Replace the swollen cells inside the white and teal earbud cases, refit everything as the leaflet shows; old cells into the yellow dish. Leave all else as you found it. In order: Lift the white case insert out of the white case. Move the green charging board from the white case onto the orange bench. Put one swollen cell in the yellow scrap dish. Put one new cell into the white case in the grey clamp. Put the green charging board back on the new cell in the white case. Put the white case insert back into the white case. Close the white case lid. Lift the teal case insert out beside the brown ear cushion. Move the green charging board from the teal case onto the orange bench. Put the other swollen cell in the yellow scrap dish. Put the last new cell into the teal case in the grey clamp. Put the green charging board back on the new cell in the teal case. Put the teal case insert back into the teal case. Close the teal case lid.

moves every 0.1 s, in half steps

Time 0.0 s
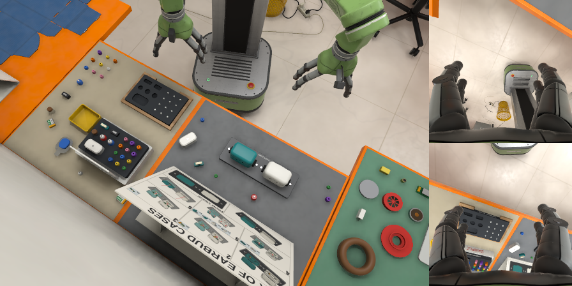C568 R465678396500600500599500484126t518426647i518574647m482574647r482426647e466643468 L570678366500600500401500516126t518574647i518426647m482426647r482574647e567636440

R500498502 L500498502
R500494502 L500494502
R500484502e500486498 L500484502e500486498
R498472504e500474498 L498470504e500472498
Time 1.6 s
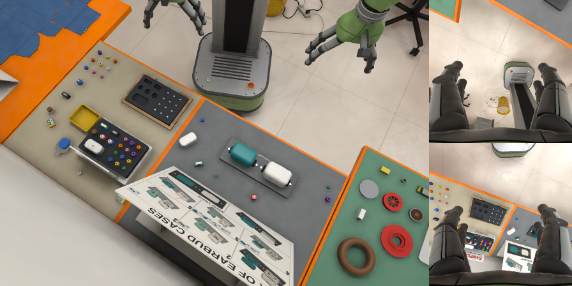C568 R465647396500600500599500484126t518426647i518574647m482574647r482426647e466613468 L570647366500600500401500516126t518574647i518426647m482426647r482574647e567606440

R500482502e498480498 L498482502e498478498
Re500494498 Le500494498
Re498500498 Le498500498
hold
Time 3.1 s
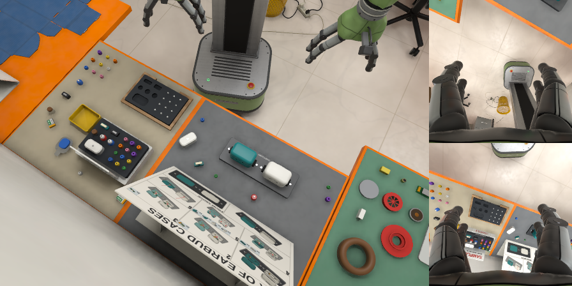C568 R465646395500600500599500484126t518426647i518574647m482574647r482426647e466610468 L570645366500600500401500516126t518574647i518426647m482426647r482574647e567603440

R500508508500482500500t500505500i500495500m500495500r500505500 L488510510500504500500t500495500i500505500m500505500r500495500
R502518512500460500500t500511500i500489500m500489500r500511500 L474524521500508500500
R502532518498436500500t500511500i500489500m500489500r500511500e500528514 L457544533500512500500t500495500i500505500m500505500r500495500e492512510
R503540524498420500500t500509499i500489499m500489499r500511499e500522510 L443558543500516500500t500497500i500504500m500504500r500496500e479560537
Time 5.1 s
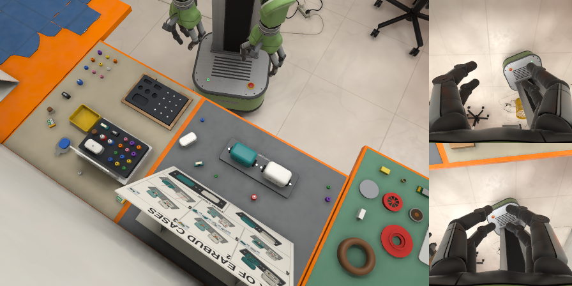C568 R470686414500600500418500557020t518480646i518516646m482516646r482484646e468625491 L529690395500600500417500556085t518552647i518452647m482452647r482548647e556632467

Rt500503499i500496499m500496499r500504499e502556498 Lt500496500i500505500m500505500r500495500
Rt500510497i500488495m500488495r500512495e500558498 Lt500496500i500505498m500505498r500495498
Rt500502501i500503501m500503501r500497501 Lt500496500i500505496m500505496r500495496
Lt500496499i500505493m500505493r500495493
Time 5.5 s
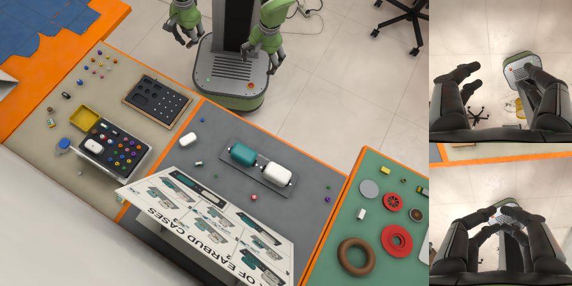C568 R470686414500600500417500556004t518487645i518507643m482508644r482492644e468625491 L529690395500600500417500556073t518547647i518458645m482458645r482542645e556632467

R500498504 Lt500496499i500504493m500504493r500496493
Rt500499500e502556500 L500498504t500496497i500504493m500504493r500496493
Lt500494493i500504493m500504493r500496493
R500498502 Li500505493m500505493r500495493
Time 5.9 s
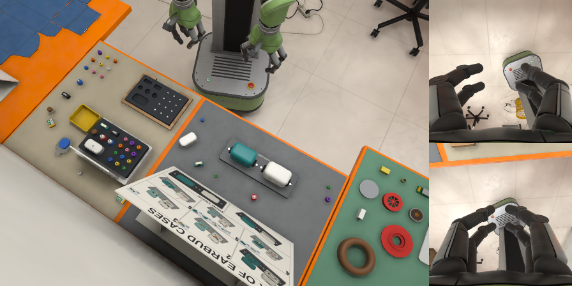C568 R470686414500600500417500556017t518484647i518516647m482516647r482484647e468625492 L529690395500600500417500556061t518541643i518464636m482464636r482536636e557632467

Re502558498 Lt500495493i500505495m500505495r500495495
Re502558498 Lt500496494i500505497m500505497r500495497
Lt500496494i500504499m500504499r500496499
Lt500497495i500505500m500505500r500495500
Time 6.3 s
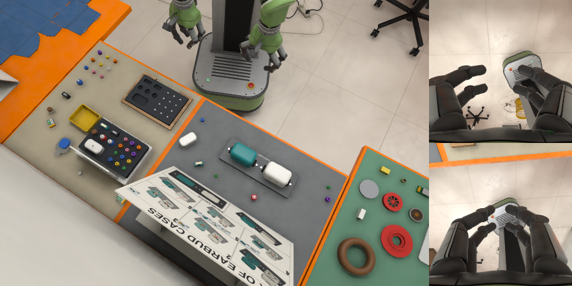C568 R470686414500600500417500556017t518484646i518516647m482516647r482484647e468625492 L529690395500600500417500556048t518535635i518470631m482470631r482530631e557632467

Lt500496496i500505500m500505500r500495500
Lt500496498i500505500m500505500r500495500
Lt500496499i500505500m500505500r500495500
Lt500497500i500505500m500505500r500495500
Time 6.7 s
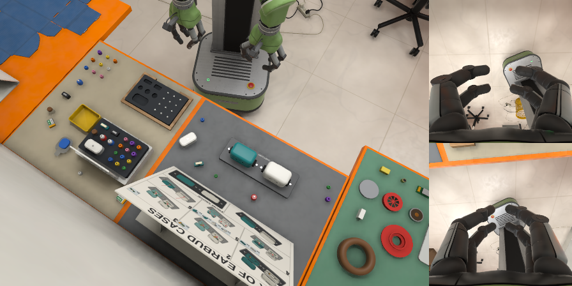C568 R470686414500600500417500556017t518484646i518516647m482516647r482484647e468625492 L529690395500600500417500556038t518530631i518476631m482476631r482524631e557632467

Lt500494500i500505500m500505500r500495500 B503501500
Lt500494500i500505500m500505500r500495500 B511504501
Lt500495500i500505500m500505500r500495500 B520507502
Lt500495500i500505500m500505500r500495500 B529510503
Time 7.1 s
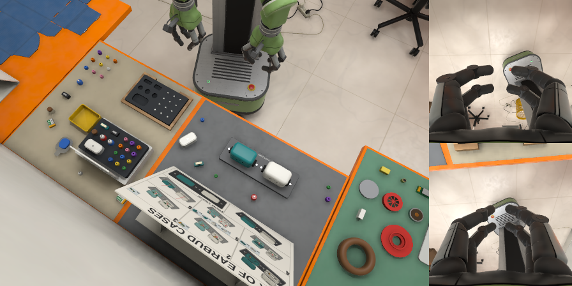C568 R470685411500600500417500556017t518484646i518516647m482516647r482484647e469625487 L529689392500600499417501556026t518523631i518482631m482482631r482518631e557632463

Lt500495500i500505500m500505500r500495500 B537512503
Lt500495500i500505500m500505500r500495500 B544515503
Lt500495500i500505500m500505500r500495500 B549517504
Lt500495500i500505500m500505500r500495500 B553518505
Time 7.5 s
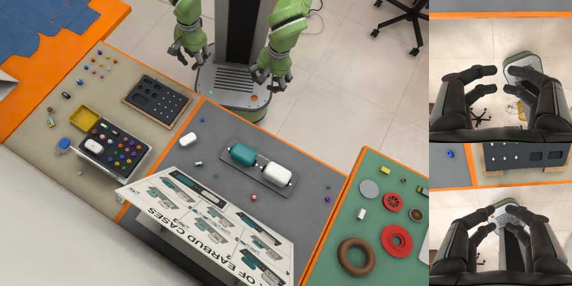C568 R475686390500600500417500555017t518484646i518516647m482516647r482484647e472625467 L534690372500600500417500555014t518517631i518488631m482488631r482512631e561632444

Lt500495500i500505500m500505500r500495500 B555519505
Lt500495500i500505500m500505500r500495500 B556519505
Lt500495500i500505500m500505500r500495500 B556519504
Lt500495500 B555518504
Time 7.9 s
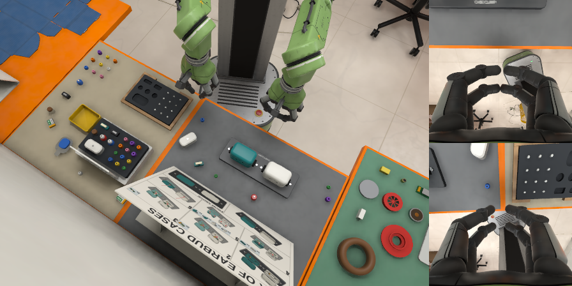C568 R481686365500600500416500554017t518484646i518516647m482516647r482484647e477625442 L541690347500600500416500554002t518511631i518494631m482493631r482507631e566632420

Lt500495499 B551517504
Lt500495500 B546515504
Lt500497498i500505497m500506496r500494496 B539514504
Li500505497m500506497r500494497 B532511503
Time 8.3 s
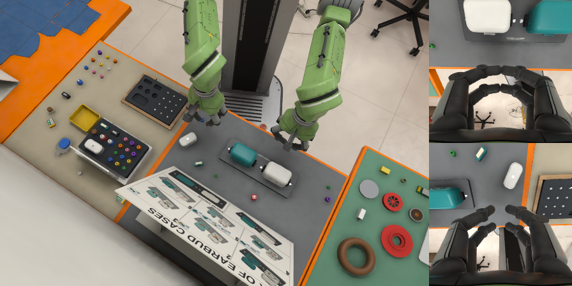C568 R486686343500600500415500553017t518484646i518516647m482516647r482484647e481625421 L546690326500600500415500553000t518507631i518494632m482494632r482506632e571632400

B524508502
B515505501
Lm500505497r500495497
hold
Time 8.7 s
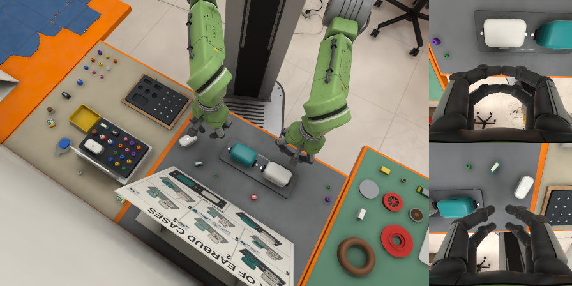C568 R488686335500600500415500553017t518484646i518516647m482516647r482484647e483625413 L548690319500600500415500553000t518508631i518495631m482494631r482506631e573632393

Li500503498m500504497r500496497
Lt500499499
hold
hold
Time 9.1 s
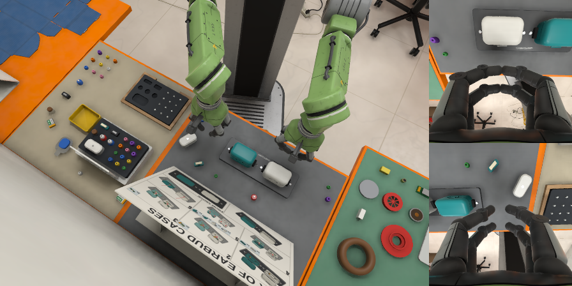C568 R488686336500600500415500553017t518484646i518516647m482516647r482484647e483625413 L548690320500600500415500553000t518508631i518495631m482494631r482506631e573632392

hold
Lm500503498r500497498
hold
hold
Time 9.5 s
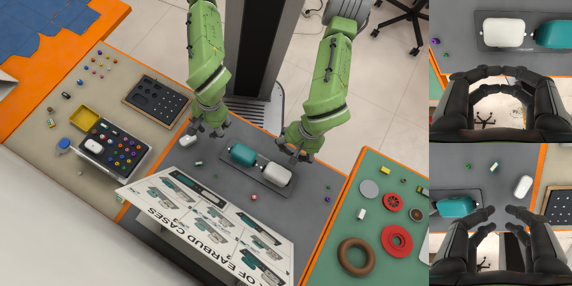C568 R488686336500600500415500553017t518484646i518516647m482516647r482484647e483625413 L548690319500600500415500553000t518508631i518495630m482494631r482506631e573632392

L498516502
L496536498m500503498
L494556498r500497498
L494566498
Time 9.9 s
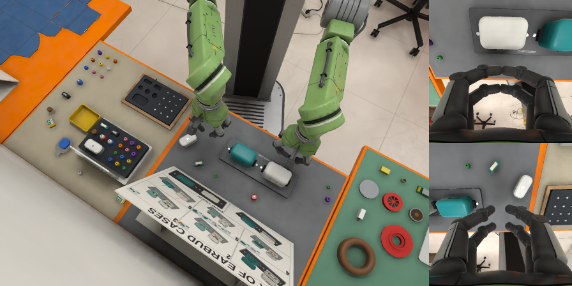C568 R488686336500600500415500553017t518484646i518516647m482516647r482484647e483625413 L547697319500600500415500553000t518508631i518495630m482494631r482506631e572635392

L494562498
L494546498m500502498
L492528492i500502498r500498498
L492512488
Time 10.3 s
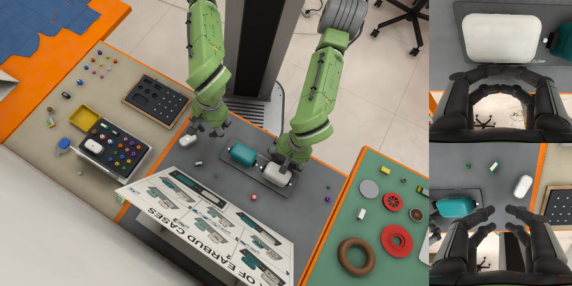C568 R488686336500600500415500553017t518484646i518516647m482516647r482484647e483625413 L546708318500600500415500553000t518508631i518495630m482493630r482506630e571638390

L494496490
L496484496t500499499
L498476498
L498472496
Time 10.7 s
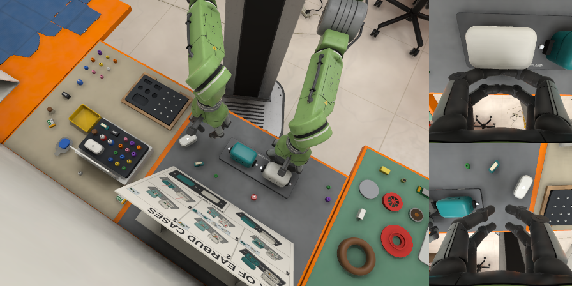C568 R488686336500600500415500553017t518484646i518516647m482516647r482484647e483625413 L545705316500600500415500553000t518508630i518495630m482494630r482506630e571637389

L494466492
L492462488
L488464482
L485468478
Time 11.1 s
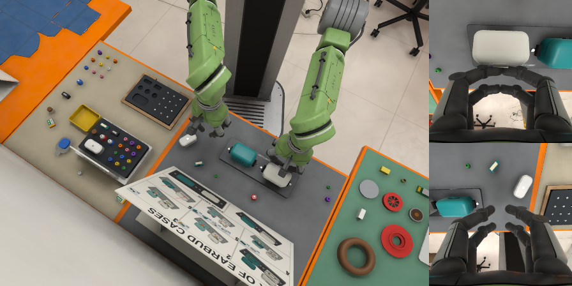C568 R488686336500600500415500553017t518484646i518516647m482516647r482484647e483625413 L543698313500600500415500553000t518508630i518495630m482494630r482506630e569634386

L483470472
L483476472
L481484472
L485490478
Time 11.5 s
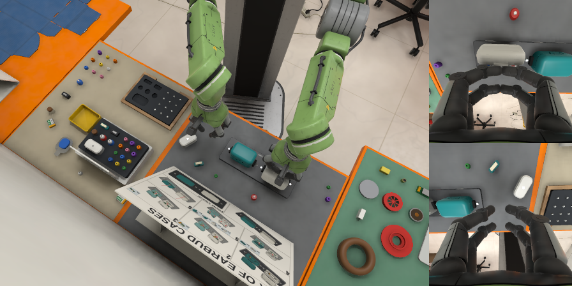C568 R488686336500600500415500553017t518484646i518516647m482516647r482484647e483625413 L539693307500600500415500553000t518508630i518495630m482494630r482506630e566630379

L500498500492500504500
L515504524484500510500m500502499r500498499
L521514536478500515500t500501500i500499500m500498500r500502500
L521522536472500517500t500505500i500493500m500492500r500508500
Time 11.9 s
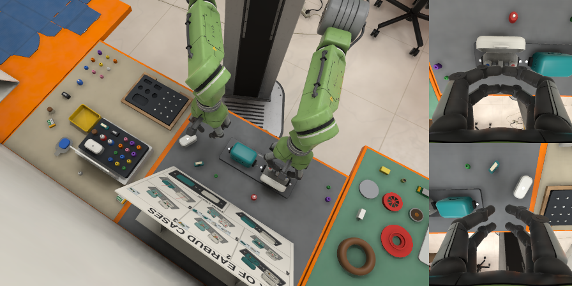C568 R488686336500600500415500553017t518484646i518516647m482516647r482484647e483625413 L540694309494599490415500553000t518509630i518495630m482493630r482507630e570634388

L517530528472500517500t500508501i500489501m500489501r500511501
L512530520474500515500
L506518510484500508500t500503500
L502506504i500498500m500499500r500501500
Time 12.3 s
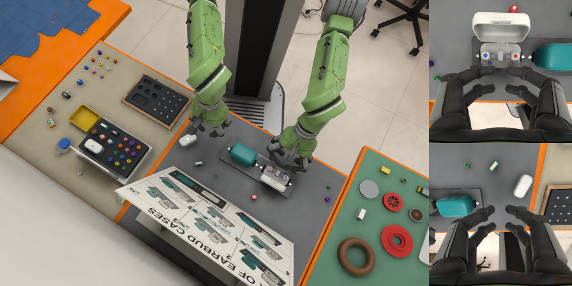C568 R488686336500600500415500553017t518484646i518516647m482516647r482484647e483625413 L543700313484595474415500553015t518516631i518485631m482483631r482517631e576641403

hold
Lm500501500r500499500
L500500504
L498508500t500499500m500501500r500499500
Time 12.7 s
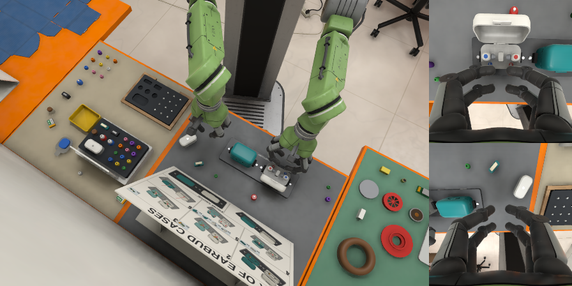C568 R488686336500600500415500553017t518484646i518516647m482516647r482484647e483625413 L543700313484595474415500553016t518516630i518484631m482483631r482517631e576641403

L498518496
L498520494i500501500m500502500r500499500
L496516494m500501500r500499500
L496510496
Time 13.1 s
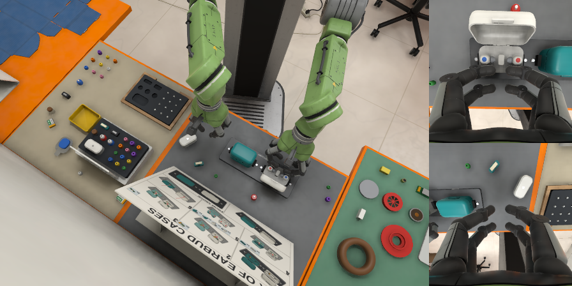C568 R488686336500600500415500553017t518484646i518516647m482516647r482484647e483625413 L542704311484595474415500553014t518515630i518485631m482485631r482516631e576642401

L496502494
hold
hold
Lt500498500i500503500m500503500r500497500
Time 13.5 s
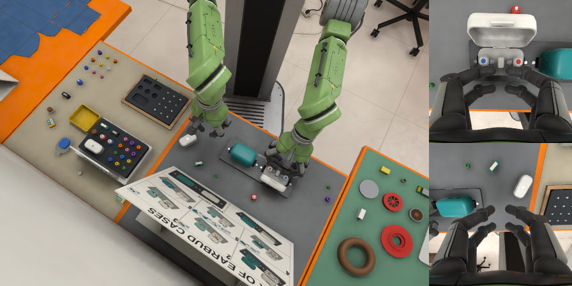C568 R488686336500600500415500553017t518484646i518516647m482516647r482484647e483625413 L541704311484595474415500553014t518515630i518486630m482485631r482515631e575642400

Lt500496500i500505500m500505500r500495500
Lt500496500m500505500r500495500
Lt500496501i500505501m500505500r500495500
Lt500497501i500505501m500505500r500495500
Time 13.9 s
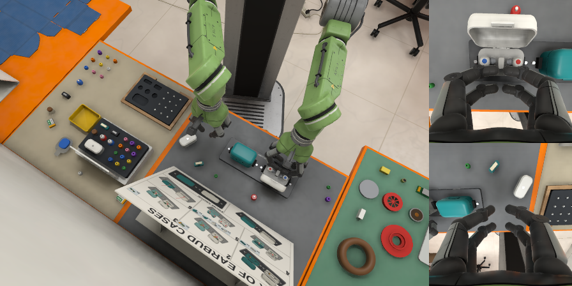C568 R488686336500600500415500553017t518484646i518516647m482516647r482484647e483625413 L541704310484595474415500553005t518511630i518490630m482489631r482511631e575642400

Lt500502500i500500499m500505500r500495500
Lt500500499i500502498m500501499r500499499
L498502500t500495496i500510494m500507495r500493495
Lt500489494i500517490m500514490r500486490
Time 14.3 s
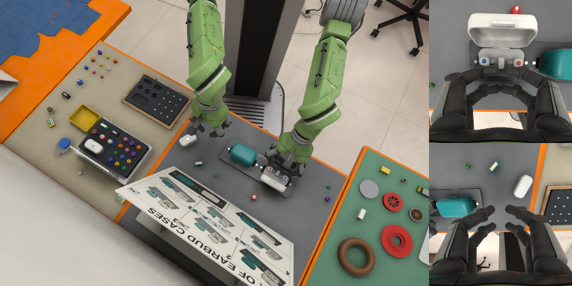C568 R488686336500600500415500553017t518484646i518516647m482516647r482484647e483625413 L541704310484595474415500553005t518511630i518490630m482493630r482507630e575642400

Lt500487491i500521486m500518487r500482487
Lm500517488r500483488
Lt500486491i500522485
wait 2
L498496500
L498492500
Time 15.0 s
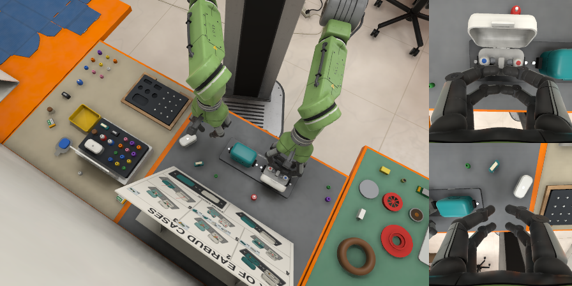C568 R488686336500600500415500553017t518484646i518516647m482516647r482484647e483625413 L541704310484595474415500553004t518510631i518490631m482494629r482506629e575642400

L498486500e500502498
L498482500e500502500
L498480500
L500488504
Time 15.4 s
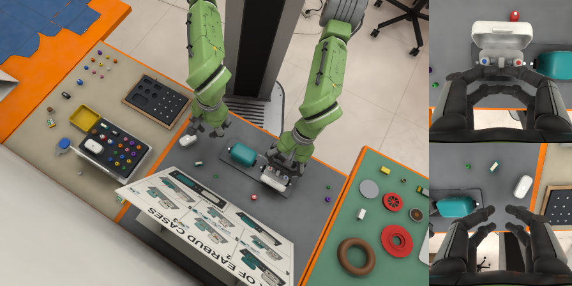C568 R488686336500600500415500553017t518484646i518516647m482516647r482484647e483625413 L541701310484595473415500553004t518510632i518491632m482494629r482506629e575642400

L500494504t500489492i500517488m500513492r500487492
Lt500493495i500512492m500508496r500493496
hold
hold
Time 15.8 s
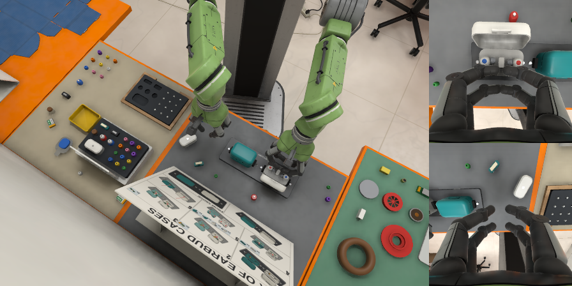C568 R488686336500600500415500553017t518484646i518516647m482516647r482484647e483625413 L541701310484595474415500553004t518510632i518491632m482494629r482506629e575641400

hold
L504486506e502486502
L508472508t500494496i500510494m500506497r500494497e502484506
L512474504t500495496i500509494m500505497r500495497
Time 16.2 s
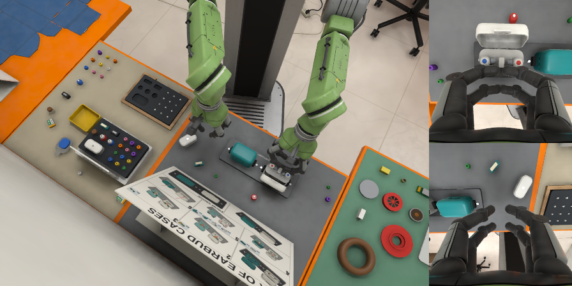C568 R488685336500600500415500553017t518484646i518516647m482516647r482484647e483624413 L542698311484595474415500553004t518510632i518491632m482494630r482506629e576639401

R502500502 L520484496i500509495r500496498
R516498494 L538490481i500508495m500504498
R534500487e508518482 L557496467t500495497e502496488
R555500477 L569500460
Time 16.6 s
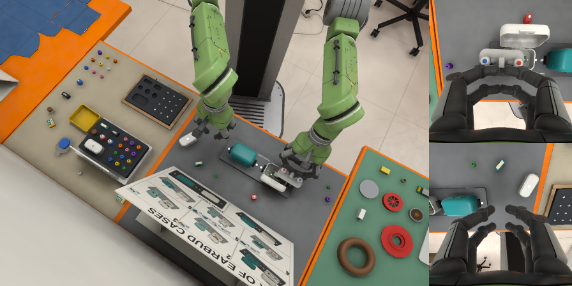C568 R493686334500600500415500553017t518484646i518516647m482516647r482484647e483626411 L552696306484595474415500553004t518511631i518491632m482494630r482506630e577639399

R575498466 L573498458i500507496
R589496462 L573498458m500503498r500497498
R593498462 L575500460500500500500t500496497
R593500462 L575498460t500495497m500504498r500496498
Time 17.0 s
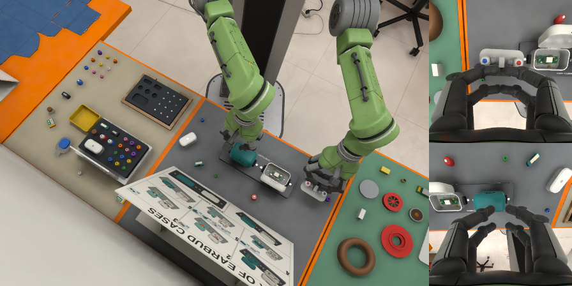C568 R512686325499600501415499553017t518484646i518516647m482516647r482484647e489627400 L568696296483595474415499553004t518511631i518491632m482494630r482506630e579638391

R591502462 L573498460t500496497m500503498r500497498
R589510462 L571496458t500495497i500508495m500504498r500496498
R587522462 L571498458
R583534464 L571498458m500505498r500495498
